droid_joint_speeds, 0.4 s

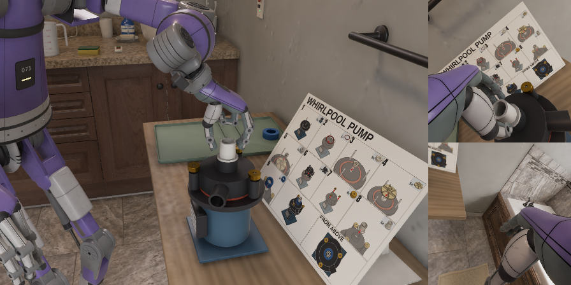R joints 17 27 25 130 36 -94 1, 392 -344 222, 0 0 -100, 100 0 0, 96, tips 15 -12 123, 21 106 124, 4 106 125, -13 107 122. L joints 94 20 -83 95 39 -106 107, 540 60 243, 0 0 -100, -77 -64 0, 41, tips 15 -19 124, 24 -75 125, 7 -75 125, -10 -40 62. Torso joints 469. Base. Camera 828 -572 596, -40 80 -45, 89 45 1

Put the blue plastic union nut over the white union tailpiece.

[0.00, 0.00, 0.00, 0.00, 0.00, 0.00, 0.00, 0.00, 0.000, 0.000, 0.000, 0.000, 0.000, 0.000, 0.000, 0.000, 0.000, 0.000, 0.000, 0.000, 0.23, 0.06, -0.04, 0.09, 0.24, -0.08, 0.05, 0.43, 0.000, 0.024, 0.000, 0.000, -0.020, 0.000, 0.000, -0.024, 0.000, 0.001, 0.001, 0.003, 0.000, 0.000, 0.000, 0.000]
